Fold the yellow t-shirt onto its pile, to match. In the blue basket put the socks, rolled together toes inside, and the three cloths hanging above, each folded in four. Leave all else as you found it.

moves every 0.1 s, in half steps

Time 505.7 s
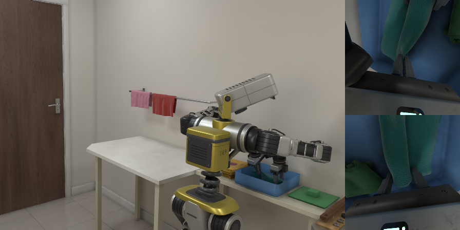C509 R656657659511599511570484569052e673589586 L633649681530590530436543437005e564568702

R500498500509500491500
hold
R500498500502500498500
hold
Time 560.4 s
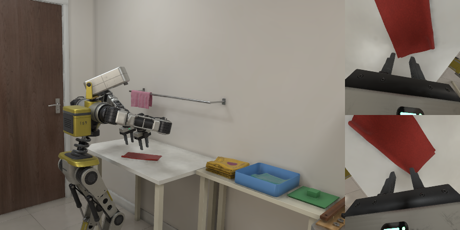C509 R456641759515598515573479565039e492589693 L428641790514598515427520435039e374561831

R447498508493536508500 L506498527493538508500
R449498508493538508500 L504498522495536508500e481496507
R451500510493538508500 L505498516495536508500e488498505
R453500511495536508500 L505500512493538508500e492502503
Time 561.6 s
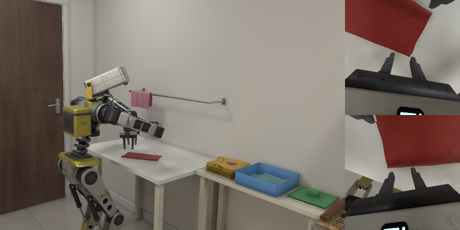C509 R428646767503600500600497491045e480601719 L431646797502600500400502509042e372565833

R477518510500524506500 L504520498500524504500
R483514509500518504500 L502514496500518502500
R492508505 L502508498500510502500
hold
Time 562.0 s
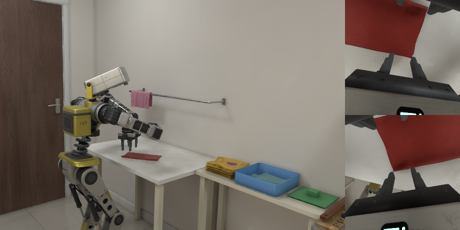C509 R425649769500600500597499477045e477604721 L431649797499600500403500523045e374567832

hold
hold
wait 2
R500508500 L500506498
R502516500 L498514496
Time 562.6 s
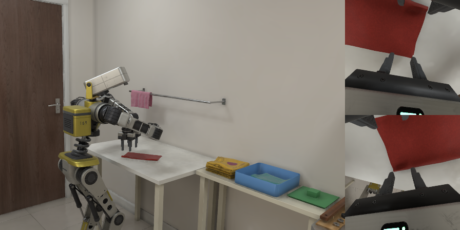C509 R425650769500600500597500477045e477604721 L431650797499600500403499523045e375568832

R502526500502500500500 L498526494502500498500e508508497
R502530500 L499532492502498498500e508508497
R502534500500498500500 L498534494
R502532502 L500532498
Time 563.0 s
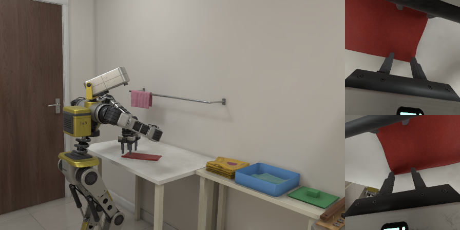C509 R425656769500600500598500478045e477607719 L431656795500600501402500522045e377570831

R500526500 L500524500
R500518500 L500518500
hold
R500502500
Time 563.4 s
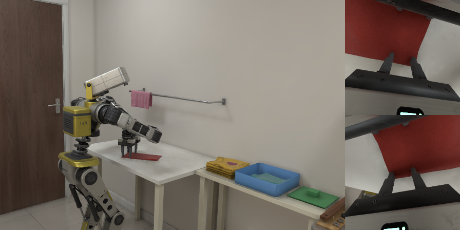C509 R425660769500600500598500478045e476608718 L431660795500600501402500522045e377573831

hold
hold
R500502500 L500502500
L500504500
R500504500 L500506500
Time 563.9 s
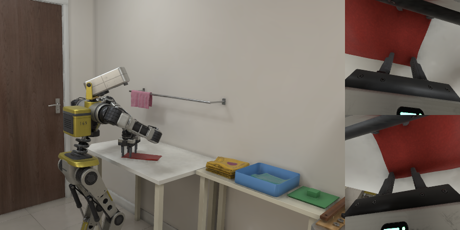C509 R425660769500600500598500478045e476609718 L431660795500600501402500522045e377573831

L500506500
R500502500 L500506500
R500502500 L500506500
R500504500 L500506500500500500497
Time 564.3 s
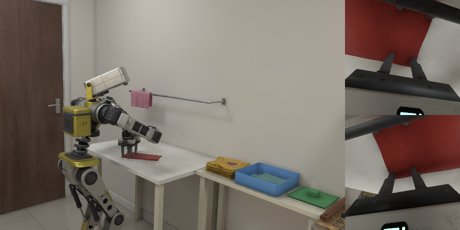C509 R425661769500600500598500478045e476609718 L431661795500600501402500522045e378573831

L500508500
R500504500
L500506500
R500504500500500502492 L500506500500500500495
hold
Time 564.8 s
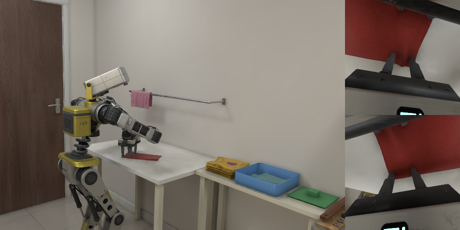C509 R425661769500600501598500478037e476609718 L431661795500600501402500522037e378573830

hold
hold
R502504500500500500495 L500504500498500500494
hold
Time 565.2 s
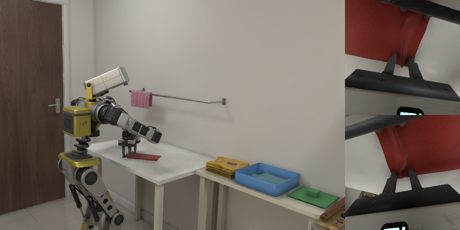C509 R425661769499600501598501478032e476609718 L431661795500600500402500522031e378573830

L500506500
hold
R500504500500500498495 L498506500500500500495
hold
hold
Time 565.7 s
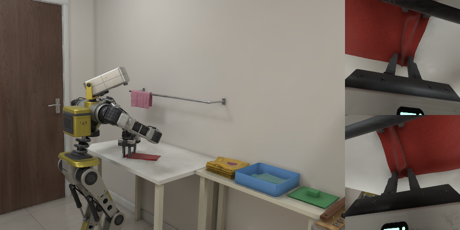C509 R425661769500600501598500478027e476609718 L431661795500600501402500522026e378573831

hold
R500506500498500500494 L500506500500500500494
hold
hold
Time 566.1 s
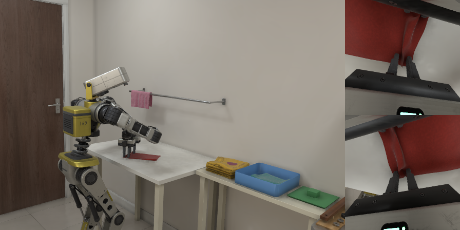C509 R425661770500600500598500478021e476609718 L431661795500600501402500522021e378573830

R502504498
R502504498500500500494 L500508502500500500494
hold
R500506500 L498506500
hold
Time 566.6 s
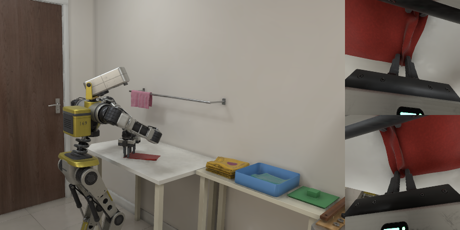C509 R425661769500600501598500479016e476609718 L431661795500600501402500522015e378573830

R500506500500500500494 L500506502500498500494
R500504500
hold
hold
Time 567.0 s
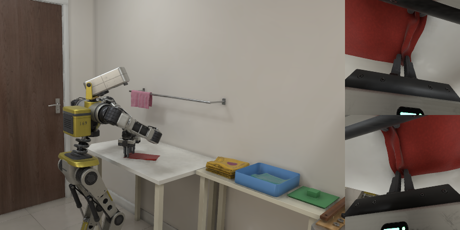C509 R425661769500600501598500479010e476609718 L431661795500600501402500522010e378573830

R500506498498500500497 L500508500500500500497
hold
R500504500 L498506502
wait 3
L498508500
hold
R500506498
hold
hold
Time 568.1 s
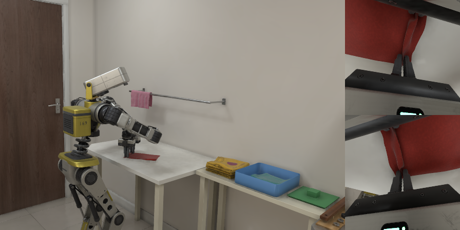C509 R425661770500600501598500479006e476609718 L431661795501600501402501522006e378573831

hold
R500504500
hold
L498506502
hold
R500506498
L498508500
R500504498
hold
R500506500
hold
hold
hold
hold
R500504498
hold
hold
R500506500 L498506502
hold
hold
L498508500
hold
hold
hold
hold
hold
hold
R500504500
hold
hold
R500506498
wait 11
R500504500
hold
R500506500
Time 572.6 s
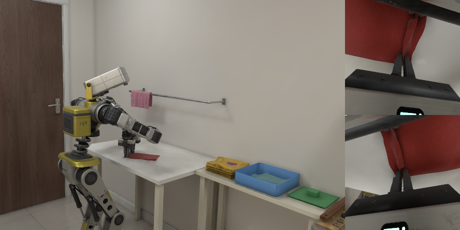C509 R425661769500600501598500479006e476609718 L431661795501600501402500522006e378574831

hold
hold
R502490498500500498497 L502492500498500500497
R504470496 L504474498
R508448497498502496500 L508452499498500496500
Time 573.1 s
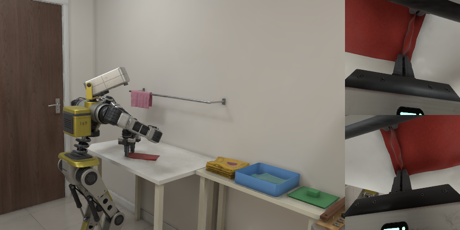C509 R426657769501600501598499478002e477608718 L432657795501600500402501522004e377572831

R510434497496500494500 L512438499498500496500
R512430497496500494500e517440519 L514432499498500496500
R516432497498500494500e523418518 L514432499498500496500
R520434495498498494500e521418512 L514434499498498494500
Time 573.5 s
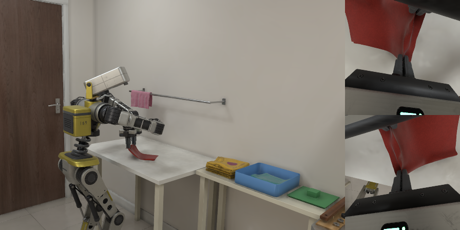C509 R429642768506600500597494478002e480596722 L435643794505600499402505522004e375565832

R520434495498494494500e518422507 L514434499498496494500
R527434494496488494500e516422501 L518432499499488492500
R531434494497482492500e519420491 L520430501499480492500
R538434495499478492500e515422485 L522428502501478492500
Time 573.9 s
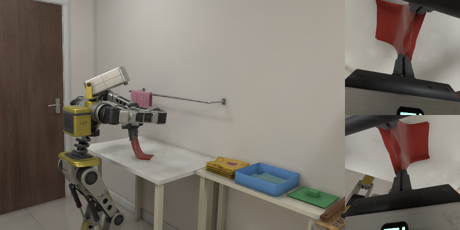C509 R435628768511599500599489489002e484579722 L438628794511599498401511511004e372558831

R542434495499478490500e511432481 L524428504501476490500
R542438497499478490500e510432477 L522432504501476490500
R540440501499478490500e503436480 L520436505499476490500
R538444505499478492500e501452482 L516442505501476490500
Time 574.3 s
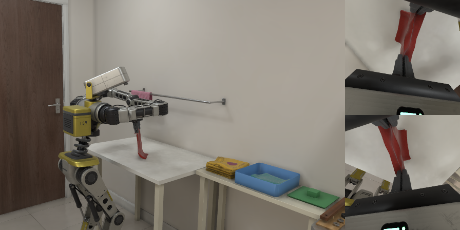C509 R444614768518598502598482505002e486565717 L443614795518598500402518494004e371552830

R533448510499478492500e499452484 L512446507503474492500
R527454514501474492500e495452488 L506452506503470492500
R523454520503470492500e495460490 L504454506503468492500
R522456522503468492500 L501456508502468494500
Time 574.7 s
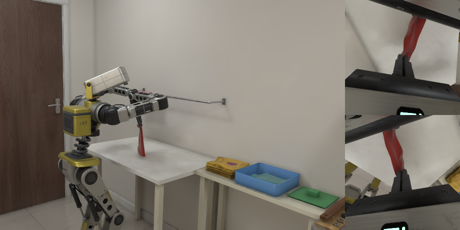C509 R449604771523597507594477524002e485555714 L444603796523597507407524473003e369545828

R522458522503468492500 L499458508502470494500
R522460522503468492500 L497462508502470494500e491470487
R522462524504468494500 L495462510504468494500
R522464524504468494500 L495466512504468494500
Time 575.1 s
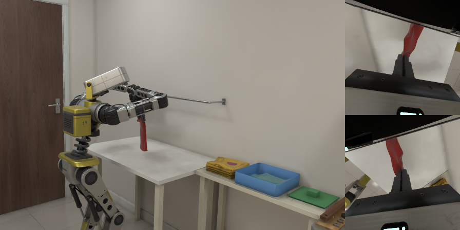C509 R454595776525596515585471545002e485552712 L443595798525596515416529453003e367539826

R522466524502468494500 L495470512502470494500
R520472522502470494500 L493474512502472496500
R519478519502474494500 L493478512502474496500
R515484515502478494500 L493486510502480496500
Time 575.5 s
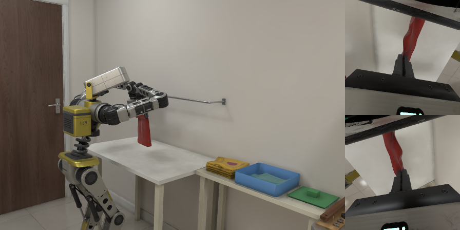C509 R458590780525595521572467561002e485551711 L442589800524595521428532438003e366535824

R511488513502484496500 L493492510502484496500
R508494507502492498500 L496496506
R504498502
hold
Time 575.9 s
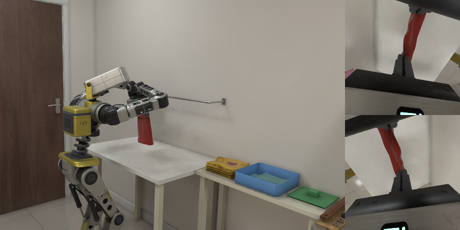C509 R460588782525594524568466565002e486551710 L441589801524594523432534435003e365534824

hold
hold
hold
hold
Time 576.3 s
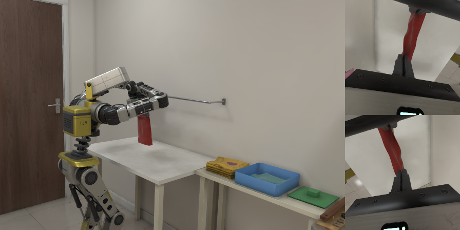C509 R460588782525594524568466565002e486551710 L441589801524594523432534435003e365534824

hold
hold
hold
hold
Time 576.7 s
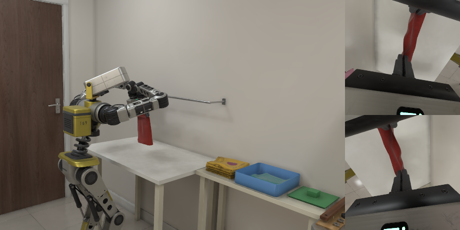C509 R459588782525594524568466565002e486551710 L441589801524594523432534435003e365534824

hold
hold
hold
hold
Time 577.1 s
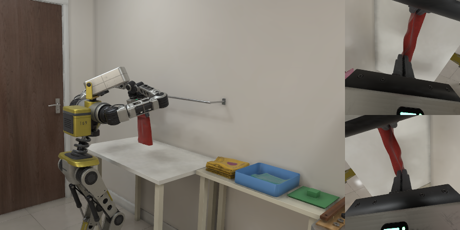C509 R459588782525594524568466565002e486551710 L441589801524594523432534435003e365534824

hold
hold
hold
B495500500
B483500500
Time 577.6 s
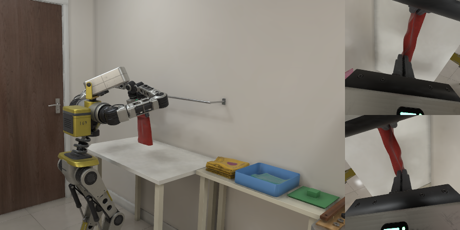C509 R459589781524594524568466565002e485551710 L441589801524594523432533435003e365534823

B467500500
B454500500
B449500499
B452500499
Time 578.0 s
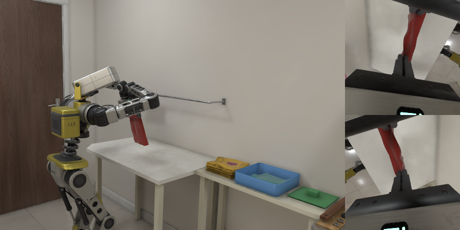C509 R445588767525594524568466564002e473551698 L426589787524594523432534435003e352534812

B463500500
B479500500
B494500499
B501500494
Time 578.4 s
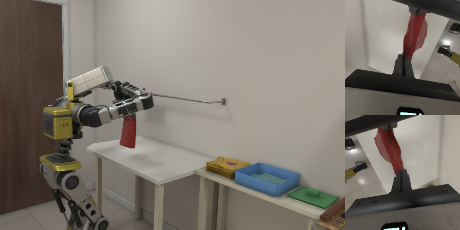C509 R439588761525594524568466564002e465551690 L421589781525594523432534435003e345534804

B502500487
B501500479
B500500473
R500500498 B499500466
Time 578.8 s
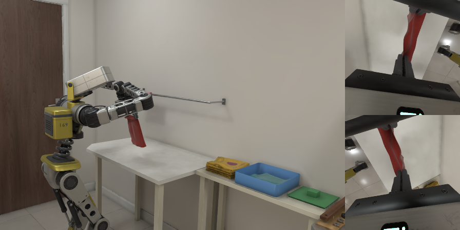C509 R444588756526594522573466560002e465551684 L427589777526594521427534440003e351534805

L500500500 B499500459
B500500453
R502500498 B500500448
L502500500 B500500443
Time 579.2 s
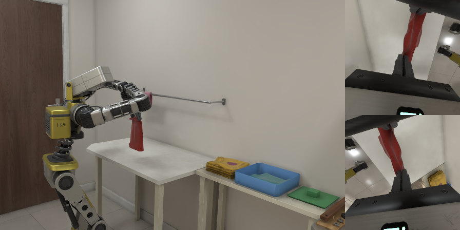C509 R451588742529594518580466549002e462551668 L438589765529594517419534451003e366534804

B500500437
B500500432
L500500500 B500500428
R500500498 B500500425
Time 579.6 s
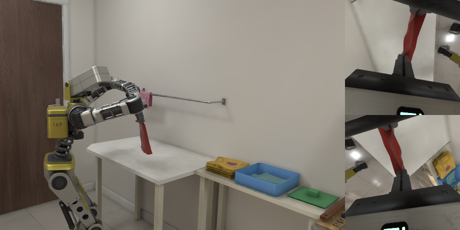C509 R458588720532594512589466531002e454551647 L450589746532594511411534469003e387534798

B500500422
B500500419
B500500416
B500500415
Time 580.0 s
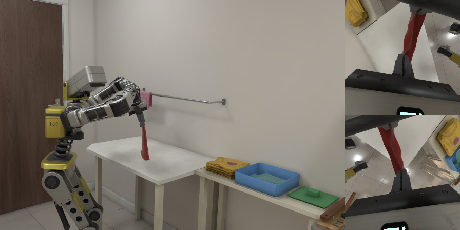C509 R461588693534594504594466509002e439551624 L459589720533594503406534491003e410534787

B500500415
B500500414
B500500414
B500500415
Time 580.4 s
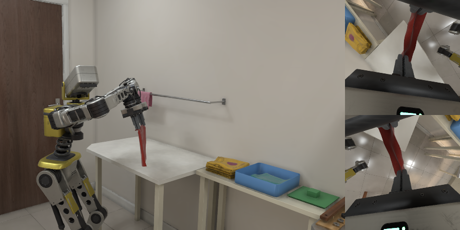C509 R456588666534594495593466485002e418551604 L461589692533594495407534515003e431534769

B500500417
B500500419
B500500422
B500500425
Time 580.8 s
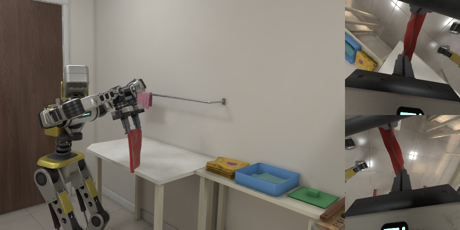C509 R446588642532594487586466463002e394551590 L457589666531594487413534537003e446534748

B500500429
B500500433
B500500437
B500500442
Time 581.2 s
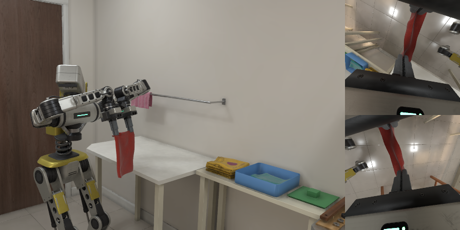C509 R433588624528594481577466447002e371551584 L449589646528594481422534553003e455534727

B500500448
B500500454
B500500460
R502500500 B500500466
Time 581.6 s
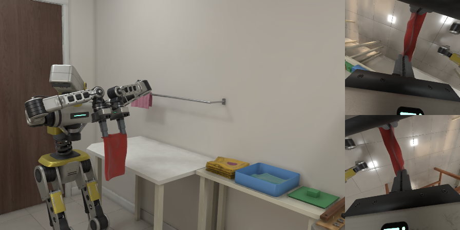C509 R423588614526594477570466437002e355551582 L442589634525594478430534563003e458534712

L500500502 B500500473
L502500502 B500500480
R500500502 B500500487
L502500502
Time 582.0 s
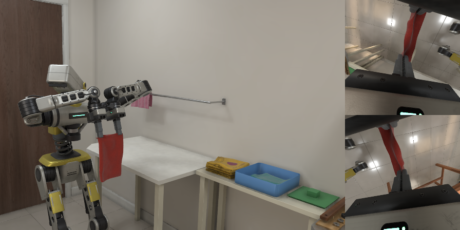C509 R419588610524594476566466433002e348551582 L438589629524594476433534567003e459534706

B503500499
B509500500
B516500500
B524500500
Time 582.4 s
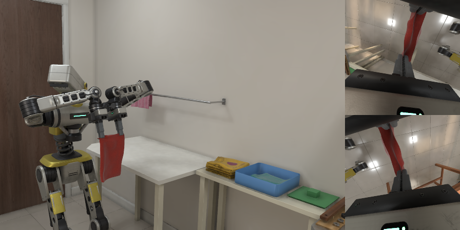C509 R422588607524594476566466433002e350551580 L441589626524594476433534566003e462534703

R502502498 B532500500
B539500500
B544500500
B550500499
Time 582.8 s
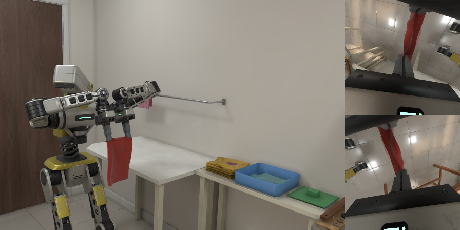C509 R432588597524594476566466433002e362551569 L452589616524594476433534566003e473534692

B555500499
B560500500
B564500500
R500500500 B568500500
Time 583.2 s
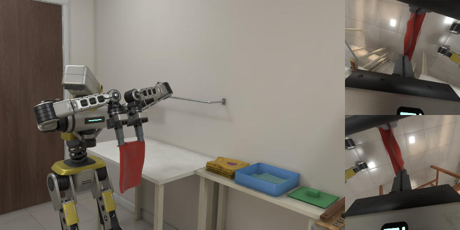C509 R453588577524594476566466433002e379551551 L472589595524594476434534567003e491534674

B570500500
B572500500
B573500500
B573500500
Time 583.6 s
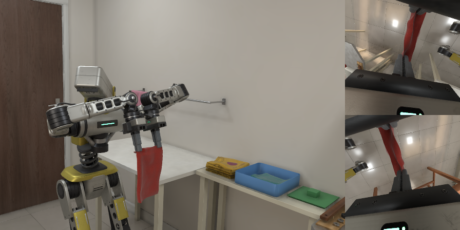C509 R475588555524594476566466433002e401551530 L494589573524594476433534567003e512534653

B572500500
B571500500
B569500500
B566500500
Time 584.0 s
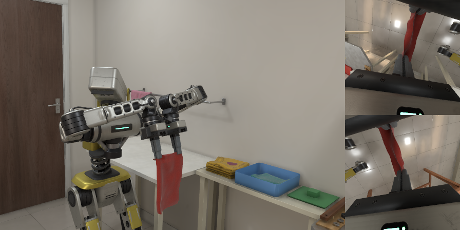C509 R496588533524594476566466433002e423551508 L516589552524594476433534567003e534534631

B563500500
B558500500
B553500500
B547500500
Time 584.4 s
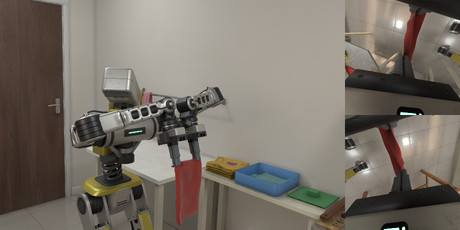C509 R514588516524594476566466433002e441551490 L533589535524594476433534567003e552534613

B541500499
B535500499
B528500500
B521500501
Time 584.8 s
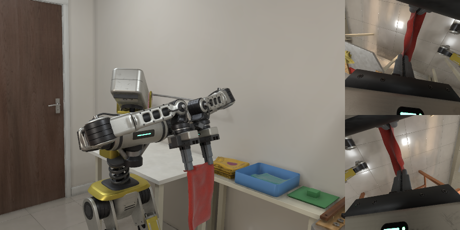C509 R523589506524594476566466433002e452551479 L543589525524594476433533567003e563534602

B513500500
hold
B502500503
B504500509
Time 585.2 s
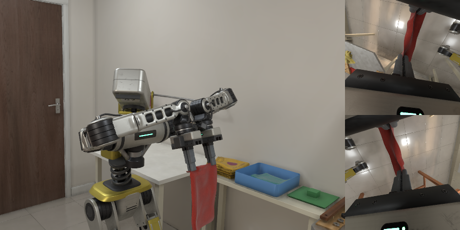C509 R525588505525594476566466434002e454551477 L545589524524594476433534566003e565534600

B508500516
B512500522
B515500529
B518500536
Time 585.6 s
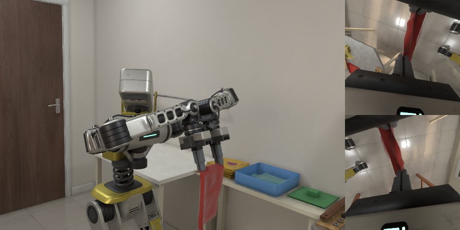C509 R535588506526594478571466439002e465551474 L553589526526594478429534561003e568534604

R502500500 B521501542
B524501548
L502500502 B527501554
B529502559
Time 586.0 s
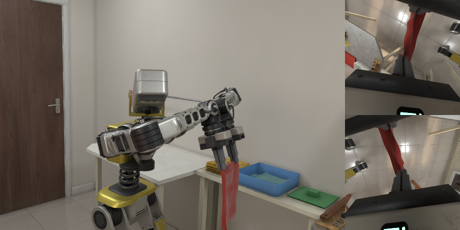C509 R555588512529594482579466450002e489551469 L570589535529594482420534550003e572534612

B532502563
R502500502 B534502568
B536502572
L502500500500498500500 B537503576
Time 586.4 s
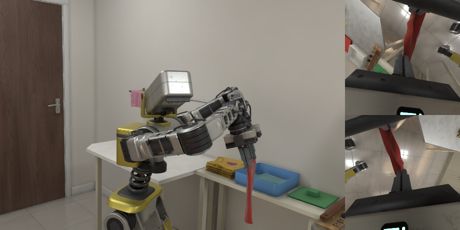C509 R581588524532594488588466467002e524551469 L591589549532594488412534533003e577534626

L502500502 B539503579
R500500502500498500500 B540503581
B541503583
B542503585
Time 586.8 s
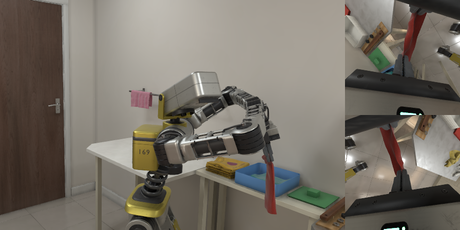C509 R607588546534594497593466490002e564551478 L610589572534594497406534509003e578534643

B543503586
B543504586
B542504586
B542503585
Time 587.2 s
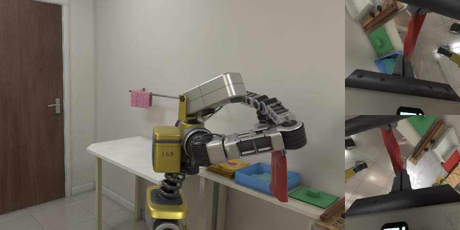C509 R628588574534594506593466514002e604551498 L625589601533594505407534485003e576534661

B541503584
B541503582
B539503579
B538503576
